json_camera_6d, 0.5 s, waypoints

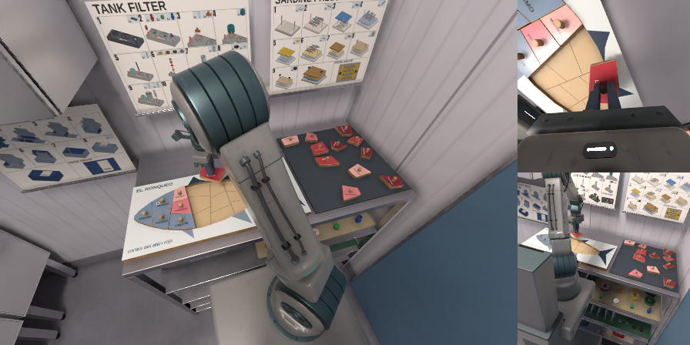R -173 -8 734, 1 66 75, 12 -75 65, 11. Base. Head -17 49. Camera 641, 0 -66 -75
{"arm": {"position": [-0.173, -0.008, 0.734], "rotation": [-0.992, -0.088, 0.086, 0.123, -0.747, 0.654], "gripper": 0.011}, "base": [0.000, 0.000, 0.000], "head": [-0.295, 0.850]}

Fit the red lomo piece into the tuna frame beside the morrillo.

{"arm": {"position": [-0.222, 0.023, 0.732], "rotation": [-0.970, 0.185, -0.158, -0.243, -0.727, 0.642], "gripper": 0.000}, "base": [0.000, 0.000, 0.001], "head": [-0.296, 0.850]}
